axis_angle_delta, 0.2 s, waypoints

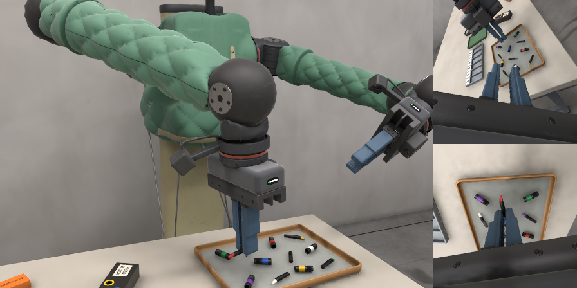R 980 -344 46, 0 6 -100, -98 -17 -1, 4. L 956 -130 133, 8 -90 -42, -65 27 -71, 16. Camera 1434 -595 311, -89 40 -23, 41 91 0

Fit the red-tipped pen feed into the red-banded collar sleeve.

right position: -0.3 1.0 1.8; rotation: 0.12 -0.11 0.99 48.6; gripper: 0.0
left position: 0.0 -0.1 0.0; rotation: -0.88 -0.26 0.40 0.2
